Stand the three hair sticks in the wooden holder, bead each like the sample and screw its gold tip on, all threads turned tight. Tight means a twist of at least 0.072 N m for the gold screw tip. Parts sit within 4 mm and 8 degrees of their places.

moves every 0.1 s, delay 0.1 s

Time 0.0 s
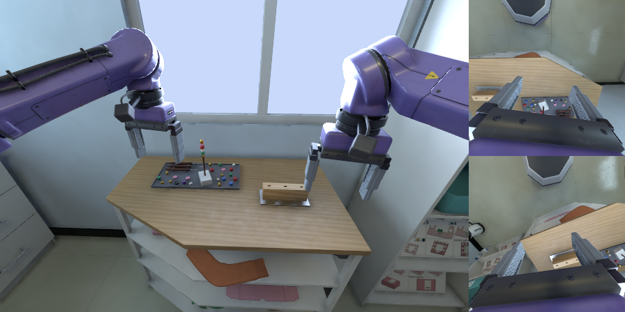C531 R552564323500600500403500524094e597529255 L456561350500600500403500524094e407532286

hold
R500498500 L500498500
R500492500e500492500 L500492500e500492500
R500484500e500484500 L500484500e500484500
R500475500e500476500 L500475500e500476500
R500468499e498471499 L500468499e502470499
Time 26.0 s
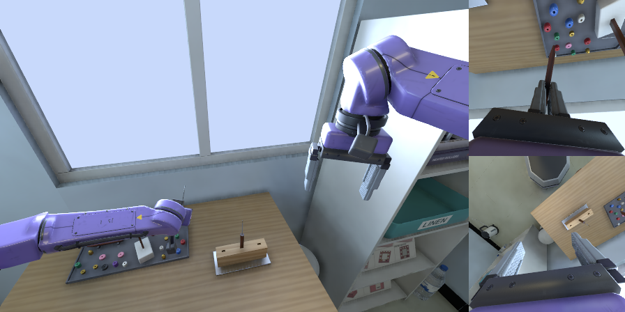C531 R552564323500600500403500524094e597529255 L459631369488567573401483499011e391573295

L567487464513489491500e549493540
L567488463513489491500e559495541
L565491465512490492500e565496538
L560497467512491493500e569499534
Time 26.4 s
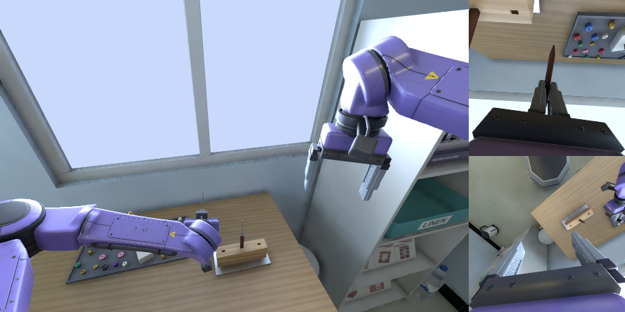C531 R552564323500600500403500524094e597529255 L480627357484557581401493486011e408571308

L548504474510492494500e561503525
L531512482e542507516
L515514491
L505510497
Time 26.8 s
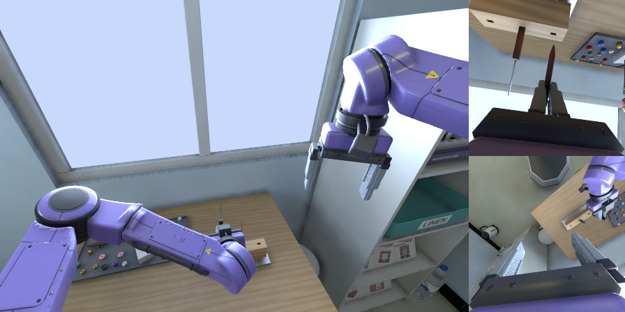C531 R552564323500600500403500524094e596529255 L492629351481551584402499479011e424572315

hold
hold
hold
hold
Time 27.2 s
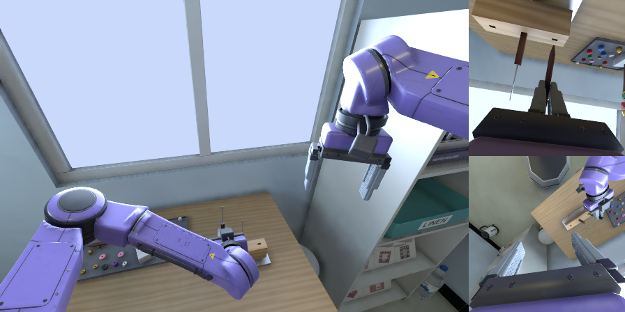C531 R552564323500600500403500524094e597529255 L492631350482551584402500479011e425573315

L500504500501500500500
L499508499
L499512499
L499513499501501500500
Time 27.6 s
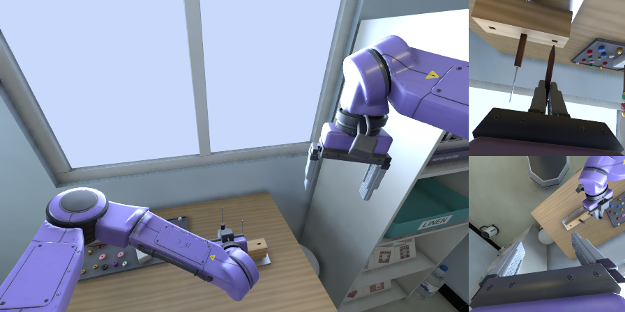C531 R552564323500600500403500524094e597529255 L492633350482550585402500479011e425574315

L500514500
L500515500
L500516500
L500518500
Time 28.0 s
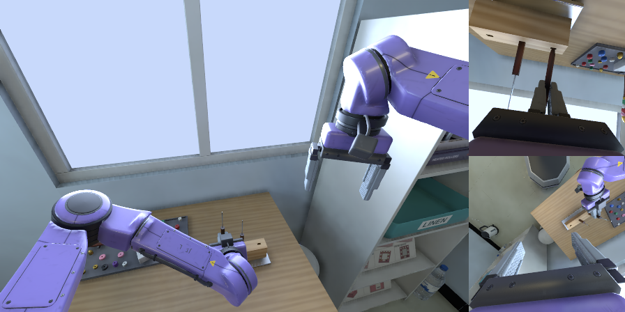C531 R552564323500600500403500524094e597529255 L492637350482550585402500479011e426576315

L500520500
L500521500e505513502
L500522499e505513501
L500521500e504513501
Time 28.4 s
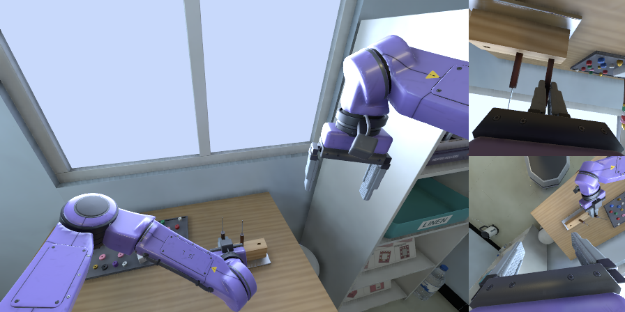C531 R552564323500600500403500524094e597529255 L492644350482550585402500479011e428579316

L500518500
L500513500
hold
hold
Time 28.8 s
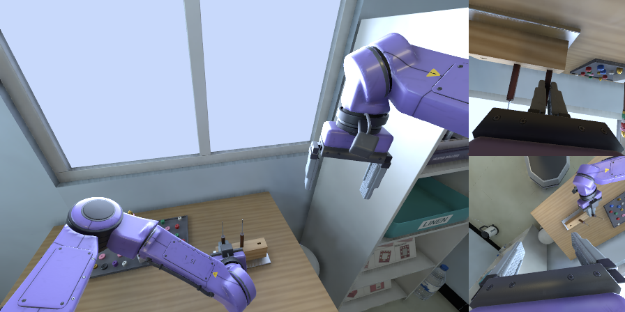C531 R552563323500600500403500524094e596529255 L492648350482550585402500480011e429581316

hold
hold
L500500500500499500515
hold
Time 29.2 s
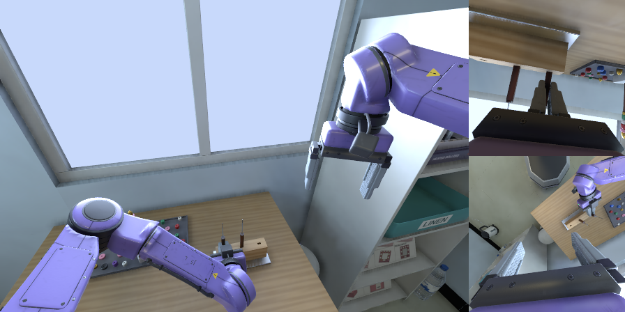C531 R552563323500600500403500524094e596529255 L492648350482550585402500479027e429581316

hold
hold
L500500499
L501498493
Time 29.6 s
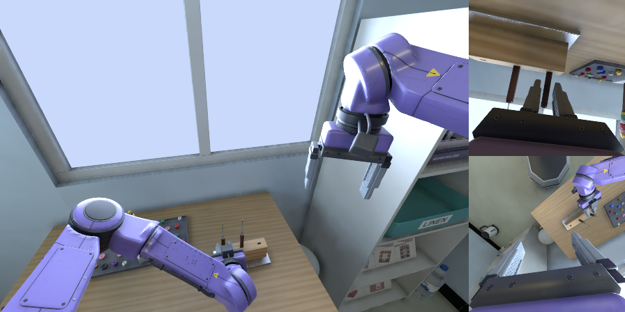C531 R552563323500600500403500524094e596529255 L492648350482549585402500479026e429581316

L502496486499501500500
L502493474498502501500
L499492468495505503500e494496499
L489495472491508506500e480493496
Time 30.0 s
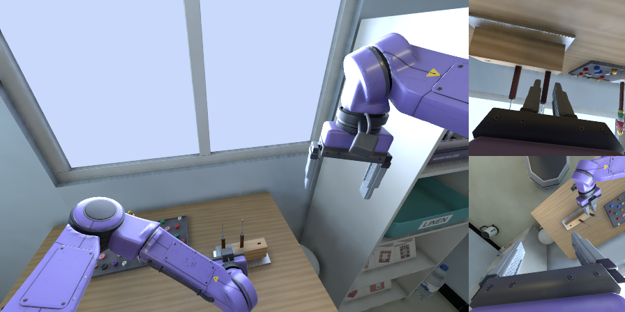C531 R552563323500600500403500524094e596529255 L493647344483551584402499481026e429581316

L478499483487512509500e464488491
L471503492484514510500e454486486
L468505496482516511497e450486481
L468505497482516511500
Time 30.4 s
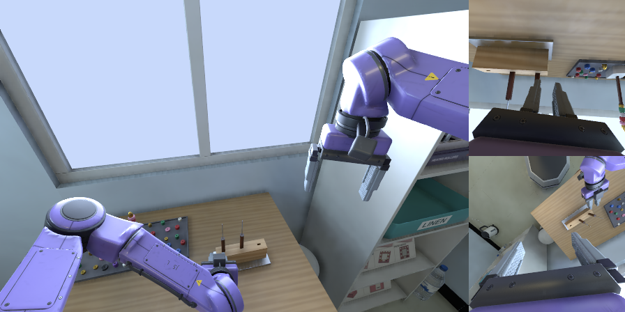C531 R552564323500600500403500524094e597529255 L485648340488562577401487496026e417578313

L468504497482516511500
L467504497482516512500
L467504497482516512500
L466504497482516512500
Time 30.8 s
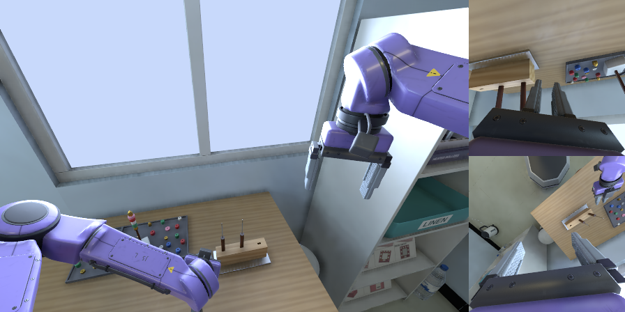C531 R552563323500600500403500524094e596529255 L475648339492575565404476517023e402573304

L466505497482516512500
L466504497482516511500
L465504497482516512500
L465504497482516512500
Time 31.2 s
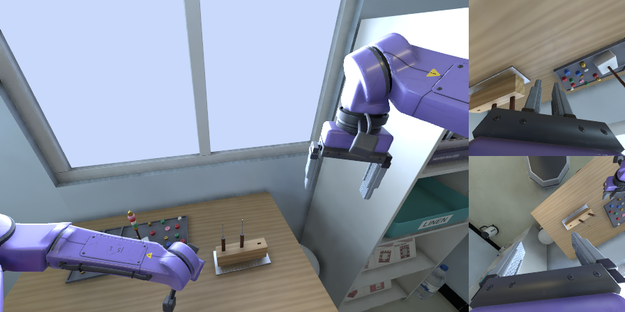C531 R552563323500600500403500524094e596529255 L464650338492586551413470538023e391573295

L465504497482516512497
L465504496481516512500
L464503496481516512500
L464502496481516512500
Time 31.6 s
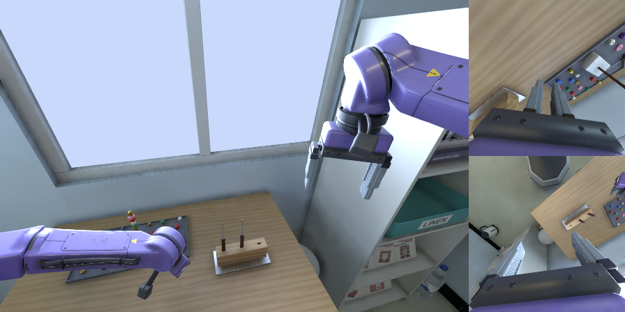C531 R552563323500600500403500524094e596529255 L453651337488593534425469559020e385573288

L463503496482516511500
L460503497482516511500
L456503498482516512500
L448503500482516512500
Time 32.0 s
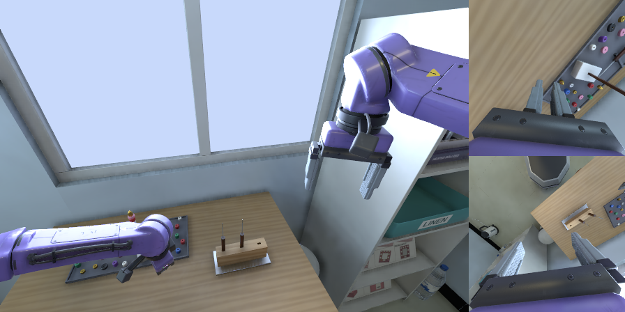C531 R552563323500600500403500524094e596529255 L440652336481597518441474576020e382574284

L441503502482516512500
L432504504484514511500
L427504506486512509500
L423505509489509507500
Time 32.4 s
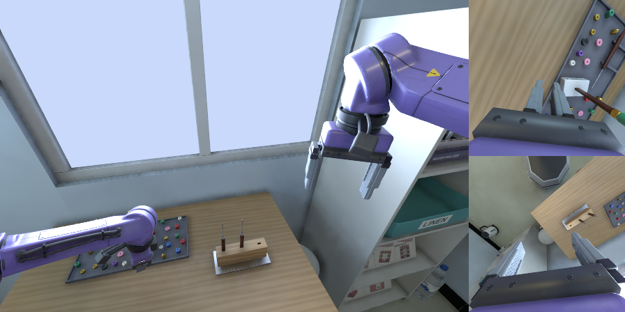C531 R552563323500600500403500524094e596529255 L418653337471596503458484589020e378577278

L423506512492507506500
L425506520493506505500
L430507530494506505500
L439508543493507506500
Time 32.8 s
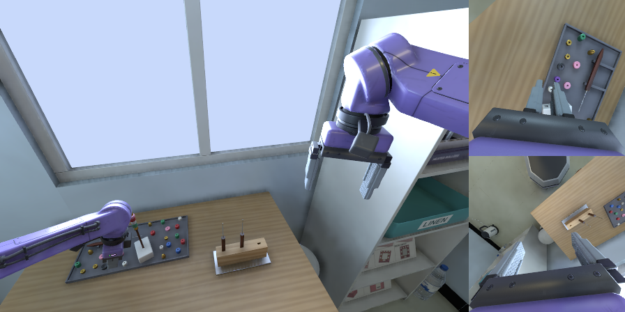C531 R552563323500600500403500524094e597529255 L397655342467595498464490593020e376580273

L450509554492508507500e524486546
L463508561492508507500
L476508561492508506500
L489507552494507505500
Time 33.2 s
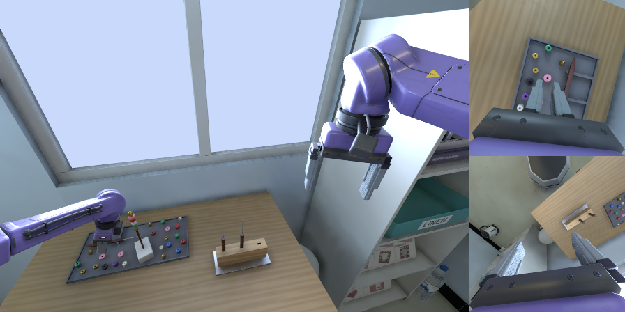C531 R552564323500600500403500524094e597529255 L383658359461592491472497596020e385576288

L496505539496505504500
L500502524
L501501512500502501500
hold
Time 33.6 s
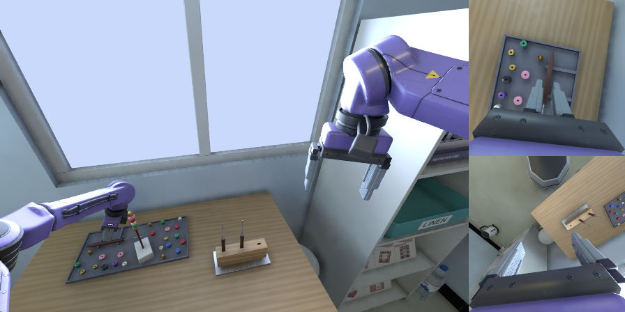C531 R552564323500600500403500524094e597529255 L382660368458590489476501597020e394577298

L501500501
hold
hold
L499505500
L497512499
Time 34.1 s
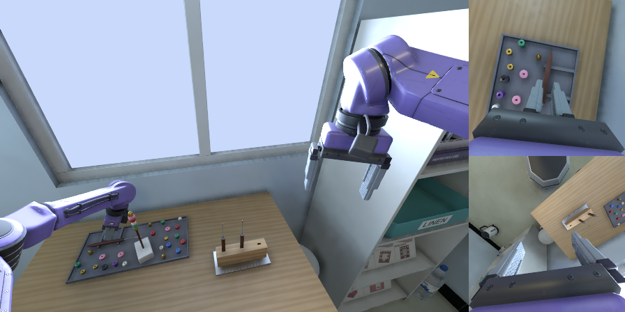C531 R552564323500600500403500524094e597529255 L382660369458590490477500597020e394577298

L496520499500500501500
L496524499
L498522499
L499517499
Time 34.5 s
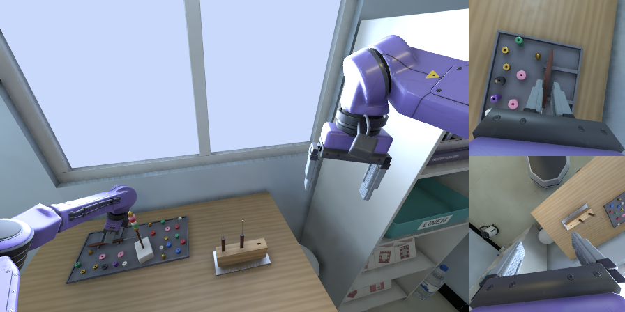C531 R552564323500600500403500524094e597529255 L381666369457590490477500597020e396579300

L500510499
L500506500
hold
L500501500
